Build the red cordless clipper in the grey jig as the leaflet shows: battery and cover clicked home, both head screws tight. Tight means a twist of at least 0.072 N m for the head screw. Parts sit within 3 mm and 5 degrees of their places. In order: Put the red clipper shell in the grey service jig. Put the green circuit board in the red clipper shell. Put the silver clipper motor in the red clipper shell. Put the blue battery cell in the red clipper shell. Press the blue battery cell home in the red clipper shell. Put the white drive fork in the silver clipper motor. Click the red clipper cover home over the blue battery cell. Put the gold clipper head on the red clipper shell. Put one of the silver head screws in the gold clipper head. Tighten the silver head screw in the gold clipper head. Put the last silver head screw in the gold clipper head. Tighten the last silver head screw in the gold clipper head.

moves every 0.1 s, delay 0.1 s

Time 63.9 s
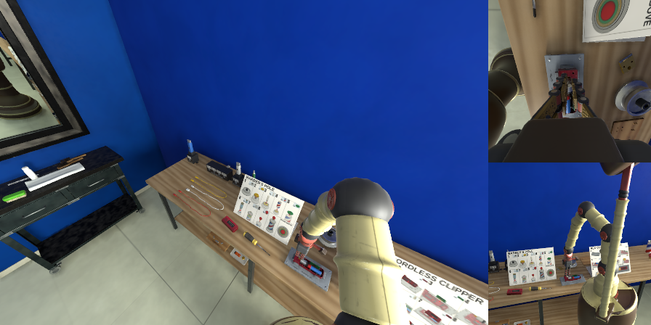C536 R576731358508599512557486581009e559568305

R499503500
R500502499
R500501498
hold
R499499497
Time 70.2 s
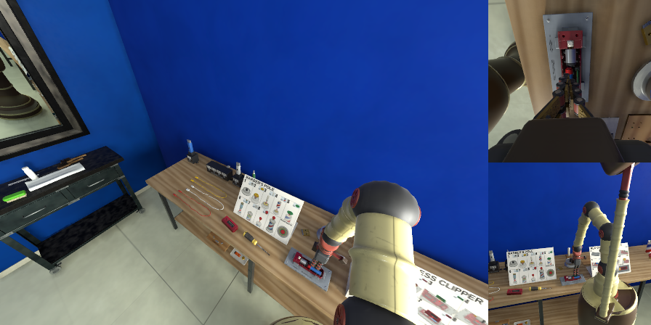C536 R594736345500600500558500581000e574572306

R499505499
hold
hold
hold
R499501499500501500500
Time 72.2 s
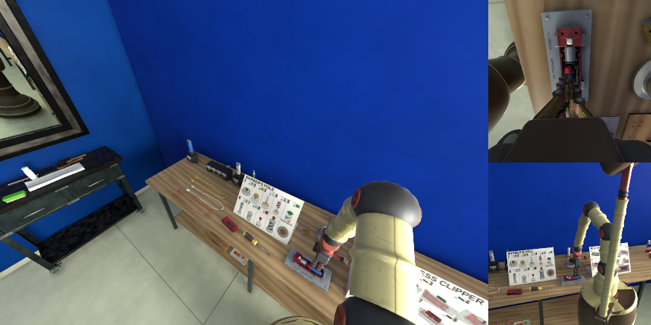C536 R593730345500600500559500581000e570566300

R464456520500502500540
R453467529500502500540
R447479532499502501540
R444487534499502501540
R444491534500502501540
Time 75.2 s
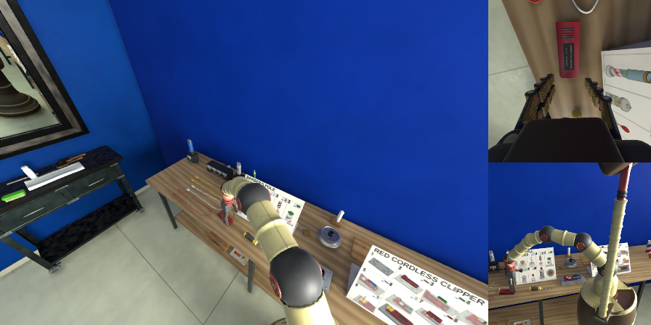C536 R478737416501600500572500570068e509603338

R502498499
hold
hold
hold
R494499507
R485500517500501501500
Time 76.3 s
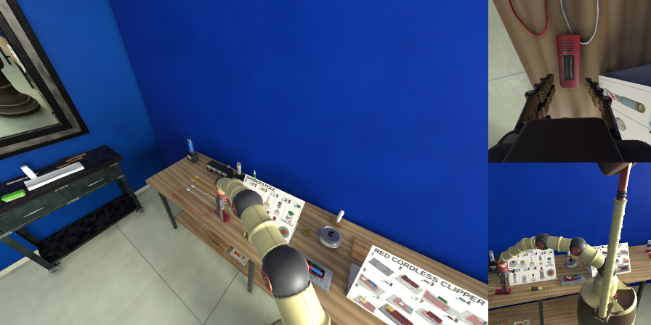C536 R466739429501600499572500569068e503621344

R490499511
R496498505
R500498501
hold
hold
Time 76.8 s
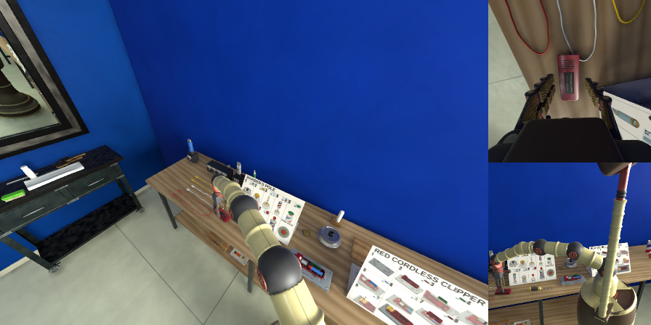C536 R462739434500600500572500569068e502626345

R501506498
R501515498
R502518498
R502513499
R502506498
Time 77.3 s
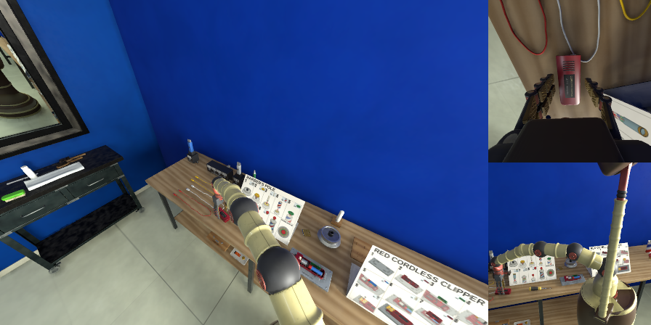C536 R462745434500600500572500569068e502631346

R501500498
hold
R501498498500500500460
R501498499500500500460
R501498499500500500460
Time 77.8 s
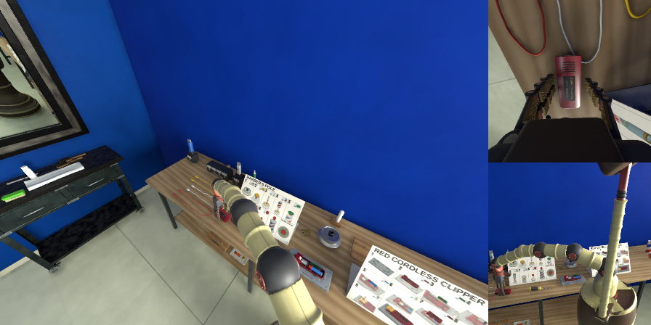C536 R462747434500600500572500569068e502632346

hold
R502498498500500500460
R502497498500500500460
R502497498500500500490
R501498499501500500490
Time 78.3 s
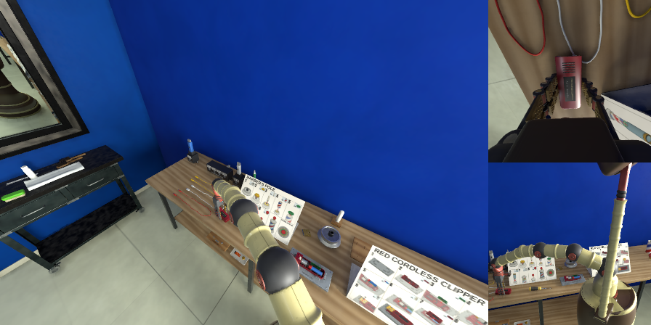C536 R462747434500600500572500569049e502632346

R501498499501500500490
hold
hold
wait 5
R502497497
hold
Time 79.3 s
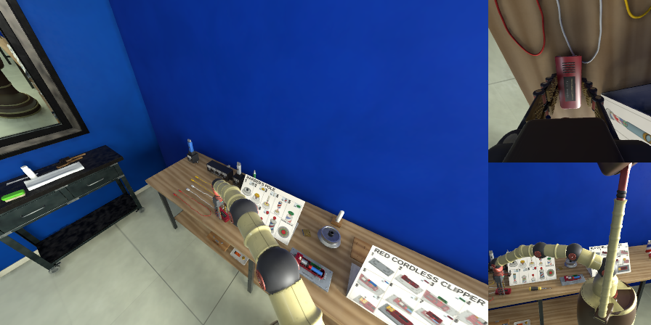C536 R462747434501600500572499569049e501632346

hold
R501498499
hold
R501496499
R501486498
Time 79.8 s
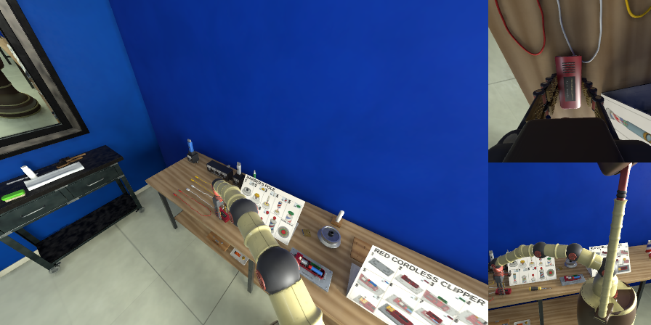C536 R462747434501600500572499569049e501631346

R502475498
R505463496
R511456492
R521454486499499500500
R532457480
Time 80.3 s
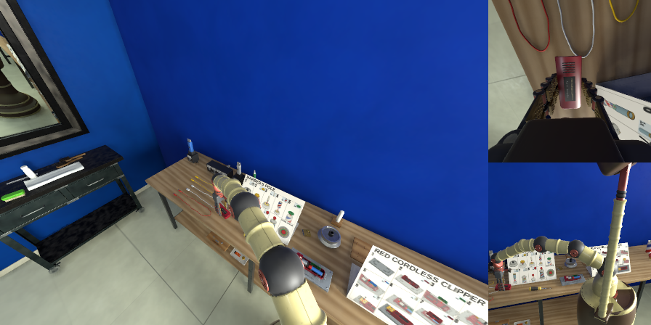C536 R464733432500600501572499569049e503618343

R541465474499499500500
R547474469499498500500
R551482465499498500500
R552485465499498500500
R553488464498498499500
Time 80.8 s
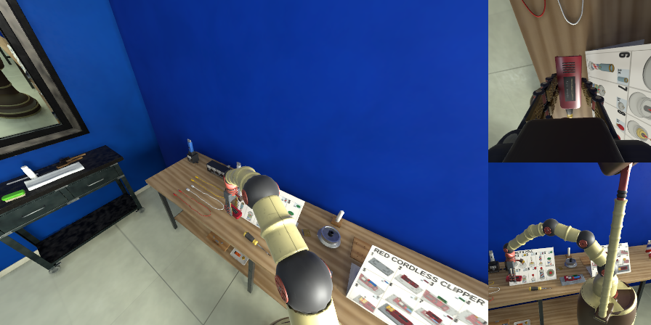C536 R486717418499600501570499571049e516590333

R553490464498498499500
R553492464499498499500
R553493465499498499500
R553493464499498500500
R553494464499498500500
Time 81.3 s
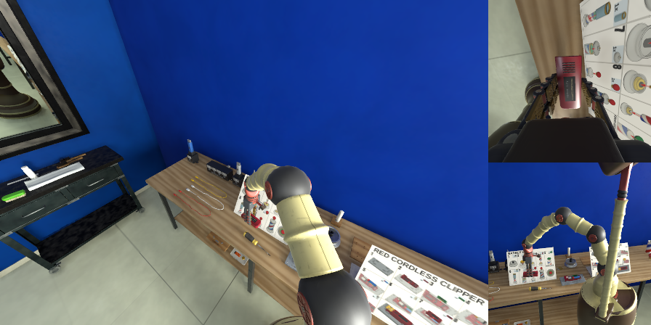C536 R516712398500600501567500574049e533571319

R553495464499498499500
R553495465499498499500
R553496465499498499500
R553496464499498499500
R553497464499498499500
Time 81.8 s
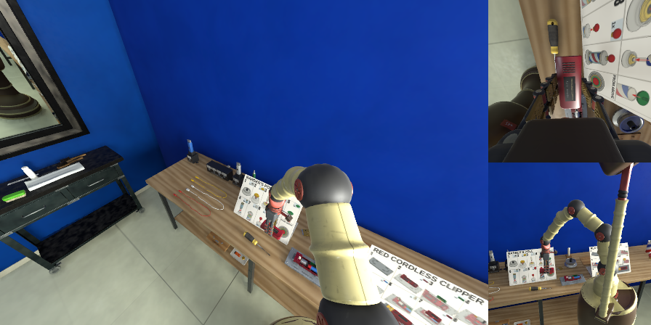C536 R542710381499600501564500577049e544563310

R553498465500498499500
R553500464500498499500
R553502464499498499500
R552507465499498499500
R550514467499498499500
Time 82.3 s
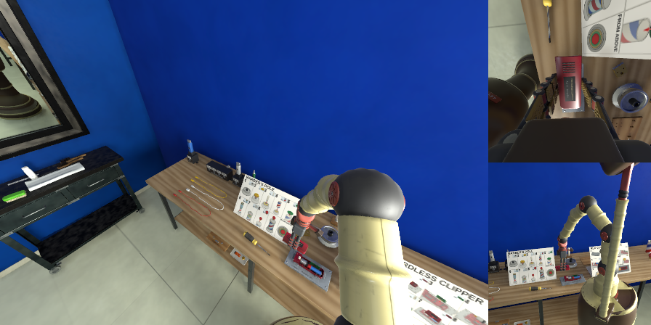C536 R573711360499600501561500579049e559558298

R543524470499498499500
R535533476
R523536484
R511535492500499499500
R503528497
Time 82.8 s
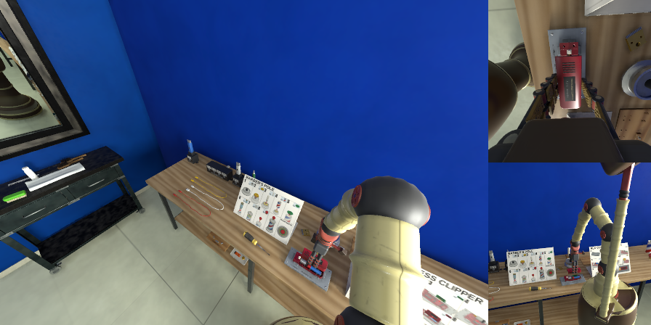C536 R591725349499600500559501581049e569565302

R500521499
R499511499
hold
hold
hold
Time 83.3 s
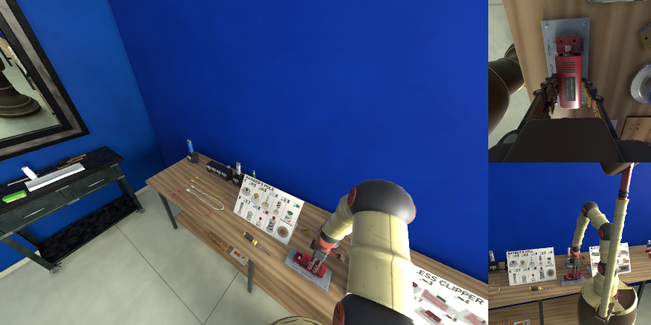C536 R592735348500600500559500581049e573571307

hold
R498499500
R497499500
hold
hold
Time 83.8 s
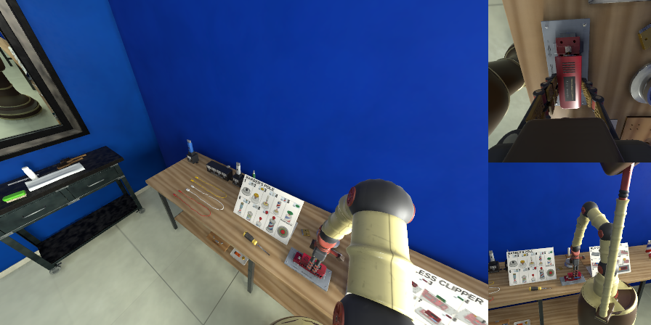C536 R591735348500600500559500581049e572571307

hold
R501500498
R502501498
R501501499
hold
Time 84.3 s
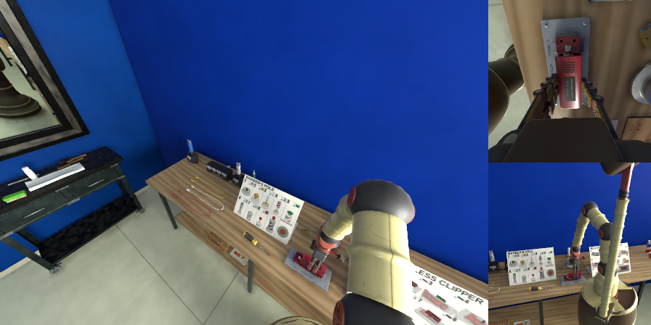C536 R592736348500600500559500581049e573572307

R499501499
R499503499
R499504499
R499504499
R499504499
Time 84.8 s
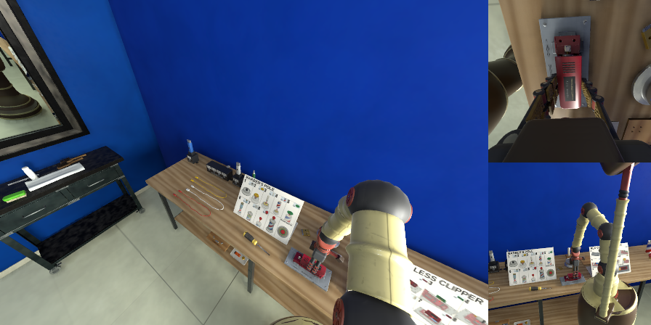C536 R592738348500600500559500581049e573573308

R499503499
R499501499
hold
hold
hold
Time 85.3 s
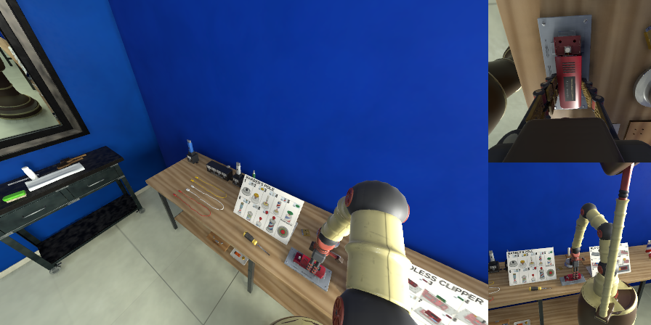C536 R592740348500600500559500581049e574575310

R499501499
R499503499
R499504499
R499506498
R499508498
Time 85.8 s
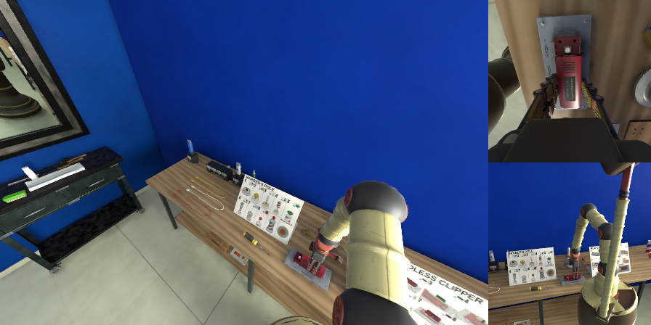C536 R592740349501600500559499581049e574575311

R499509498
R499509499
hold
hold
R499504498
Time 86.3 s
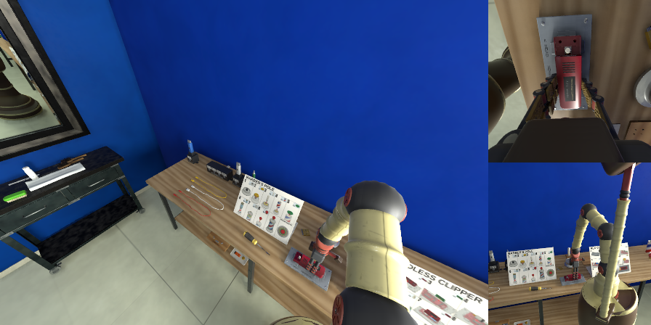C536 R592740349500600500559500581049e574576312

R499499498
R499496498
R499493498
R500493498
hold
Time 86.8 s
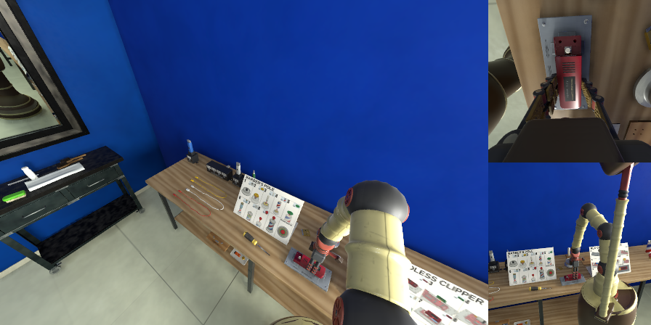C536 R592739348500600500559500581049e574574309

hold
hold
R499500499
R499501499
hold
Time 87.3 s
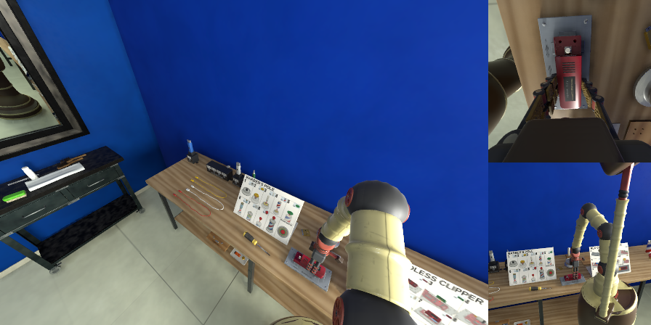C536 R592740348500600500559500581049e574575310

R500499499
hold
R499498499
R499498499500500500511
hold
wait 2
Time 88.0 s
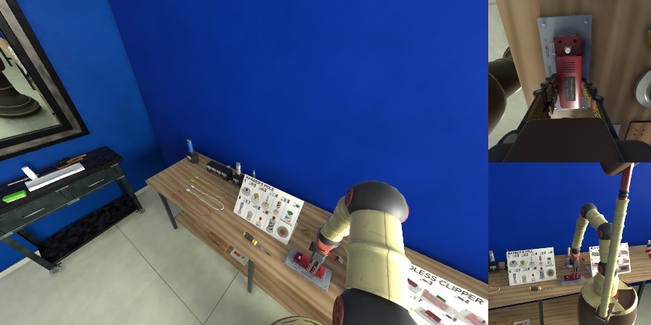C536 R592740348500600500559500581049e574575310

hold
hold
hold
hold
R500486499
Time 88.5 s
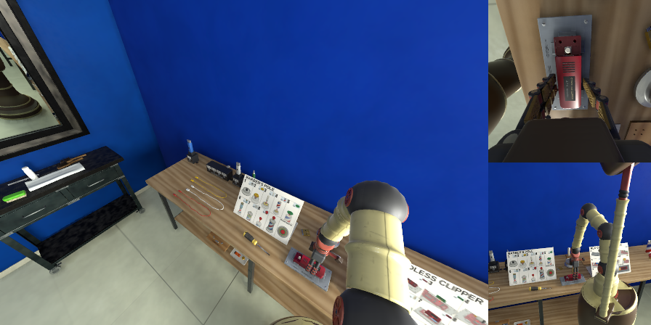C536 R592740348500600500559500581060e574575310

R500472500
R501459505501498499500
R504454513500496500500
R509457529499491500500
R514466546499486500500
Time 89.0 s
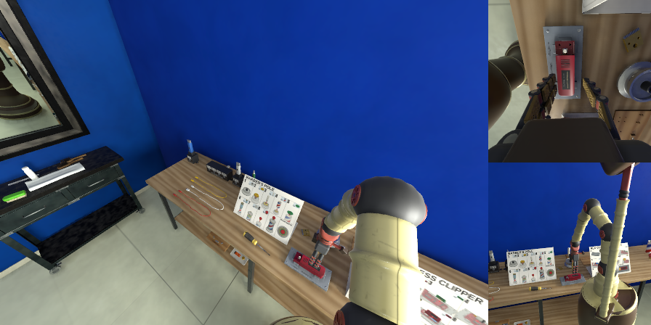C536 R594722353500600500555499584060e570565303

R516482557500484500500
R517496561500484500500
R515508561500484500500
R512515559501484500500
R505526550501485500500
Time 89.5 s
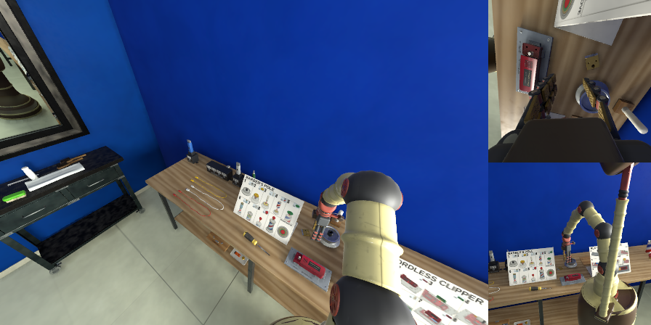C536 R602720387500600499525501597060e574576319

R499533541502486500500
R496536528502489500500
R496533517502493500500
R497527507502496499500
R498519501
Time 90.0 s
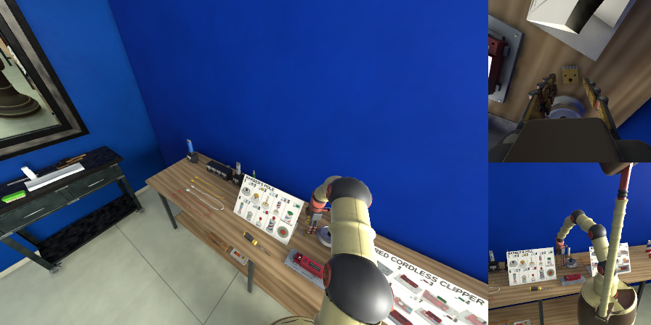C536 R602736400500600499507501600060e576591330

R499509498
hold
hold
hold
R499507499
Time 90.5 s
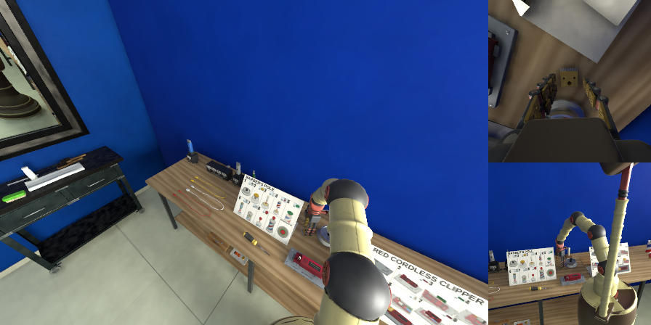C536 R601740401500600500507500600060e576595333

R498514498
R498515498
R499510499
R499505498
hold
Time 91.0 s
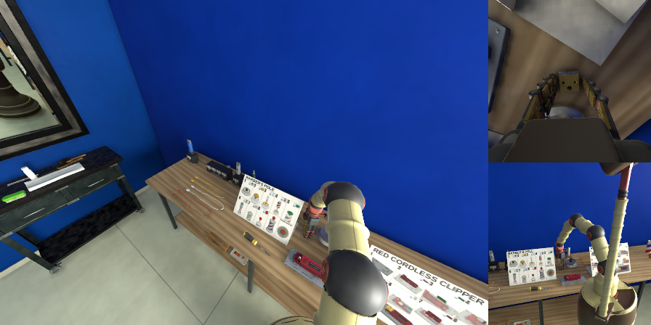C536 R601748400500600500507500600060e577599334

hold
R499498499500500500476
hold
hold
hold
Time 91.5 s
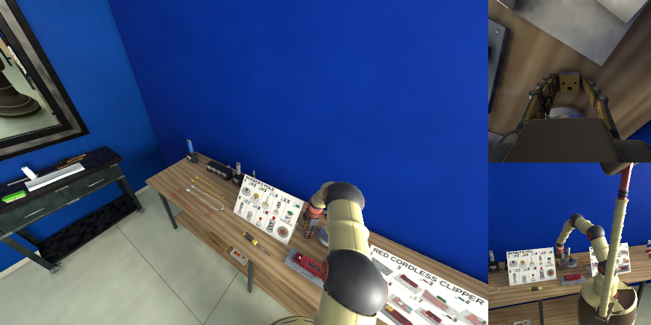C536 R601747401500600500507500600060e577599335

hold
hold
hold
hold
hold
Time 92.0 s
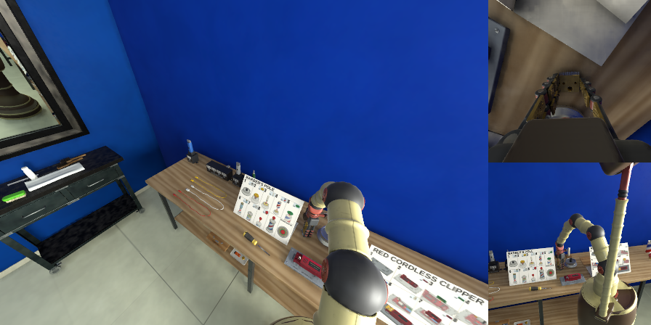C536 R601747401500600500507500600044e577599335

hold
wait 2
R499487499
R500474498
R502462490500503500500
R503457480500508500500
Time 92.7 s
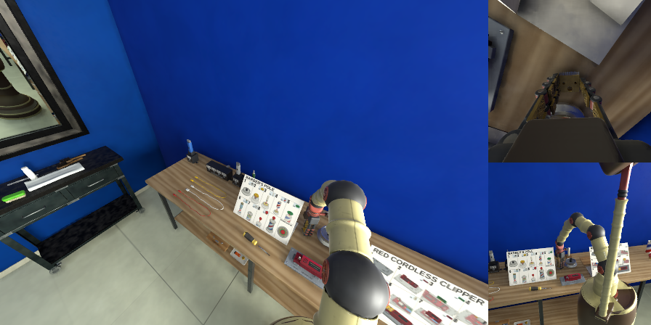C536 R601742400500600500507500600044e576596332

R500453469500512500500
R494453460499515500500
R483460454499516501500
R473469452499516501500
R464481452498516500500
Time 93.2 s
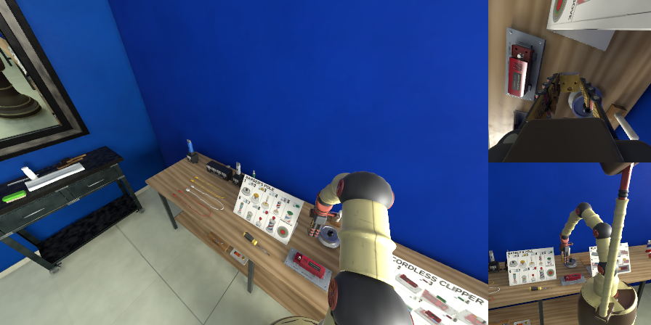C536 R597718381500600502532499595044e569569312

R458493454498517500500
R457510462499516501500
R461524471499513501500
R473532482499509501500
R486533491
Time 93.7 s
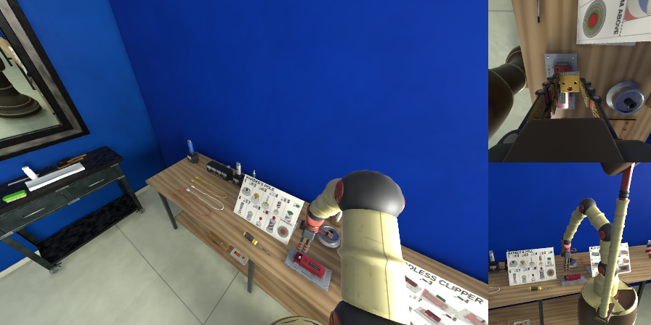C536 R577722362501600500557500582044e561566308

R495527496500502501500
R499518498
R500508498
hold
hold
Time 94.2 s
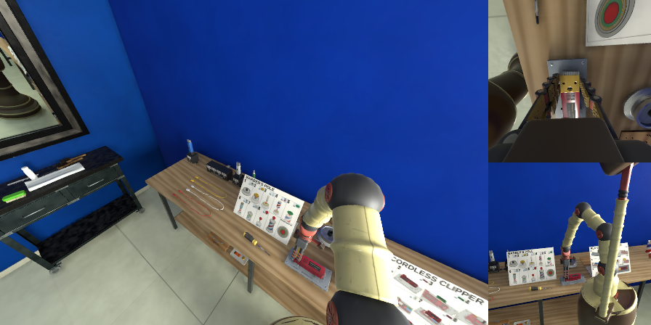C536 R574733360500600500559501580044e562572312

hold
R499501500
R499504500
R499505500
R500505499
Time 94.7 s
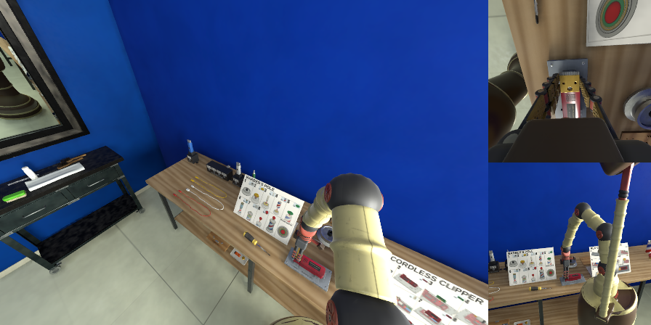C536 R574735361500600500559500581044e562573313

hold
hold
R499498499
hold
hold
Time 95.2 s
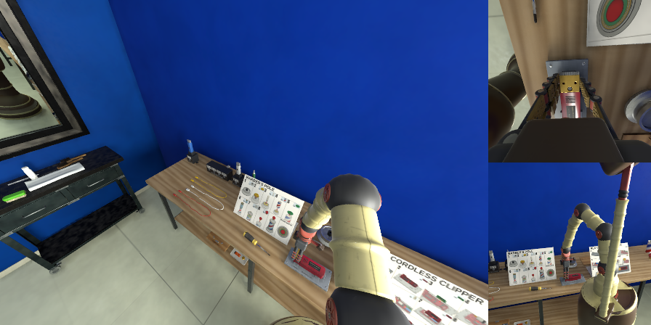C536 R574736360500600500559500581044e562574314

R500502499
R500504499
hold
hold
hold
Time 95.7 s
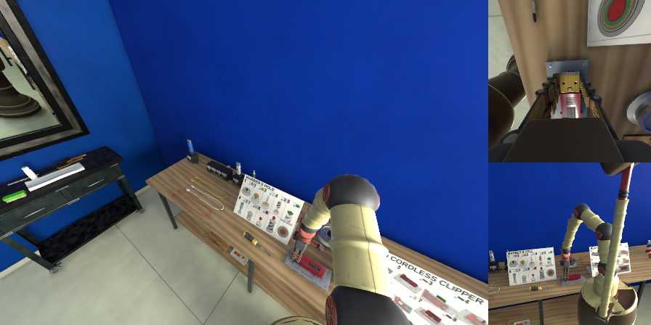C536 R574738361500600500559500581044e563575315

R500497499
R500495499
hold
R499497499
hold
hold
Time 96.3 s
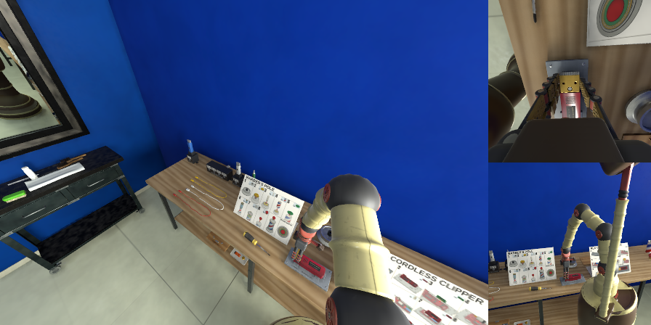C536 R574737361500600500559500581044e562574314

hold
R500499499
R500501499
R500502499
R500501499
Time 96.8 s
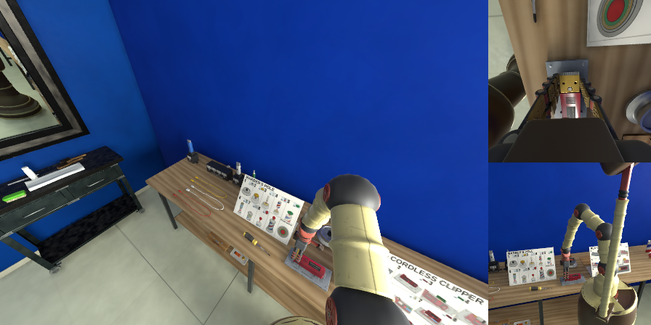C536 R574737361500600500559500581044e563574315

hold
hold
R499500499500500499510
hold
hold
hold
